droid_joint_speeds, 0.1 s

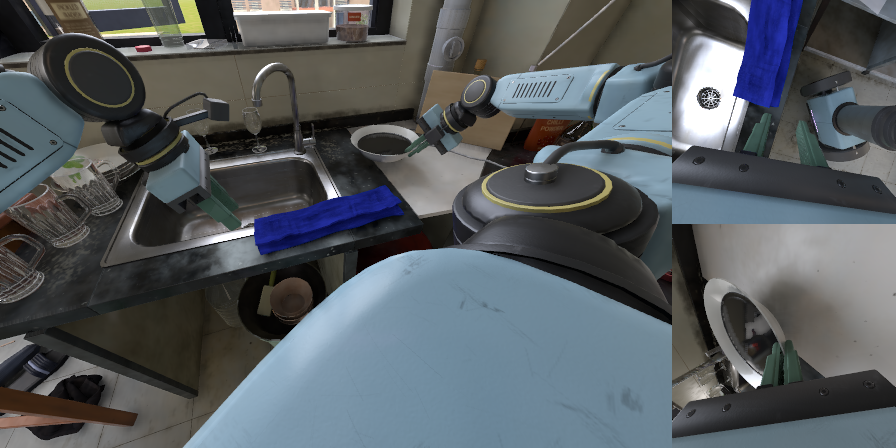R joints 68 119 -88 92 126 -42 -134, 267 -695 772, 61 1 -79, -79 -2 -61, 3. L joints 87 -11 -73 69 95 -91 -40, 377 -188 844, -18 -28 -94, -86 52 1, 36. Torso joints 73. Camera 69 -65 1107, 42 -56 -71, -80 -60 0

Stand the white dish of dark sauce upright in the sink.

[0.01, 0.01, 0.07, 0.42, -0.09, 0.01, 0.01, 1.00, 0.00, 0.01, 0.00, 0.01, 0.00, 0.00, 0.00, 0.67, 0.000]
